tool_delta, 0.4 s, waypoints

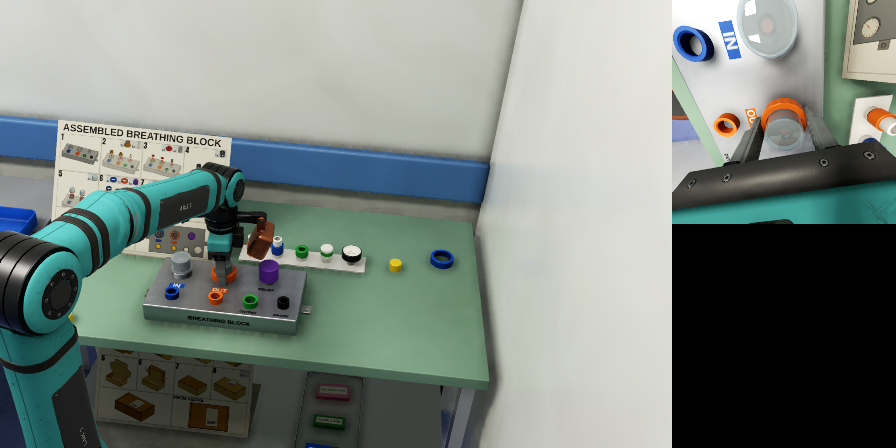R -196 981 1207, 0 100 0, 0 0 100, 53. Base. Camera 1845, 3 57 82, 100 -5 0

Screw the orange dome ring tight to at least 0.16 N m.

R500500498500500610490 B500500500
